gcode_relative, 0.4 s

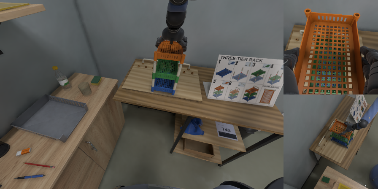R 850 -226 313, 62 -20 -76, -28 -96 2, 146, tips 0 -86 177, 15 83 179, -15 84 178. Base. Camera 137 -9 629, 69 -3 -72, -5 -100 0

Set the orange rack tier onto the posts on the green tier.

G91 G1 X0.0 Y-1.2 Z-15.4 A0.1 B0.1 C-0.1 S131.5
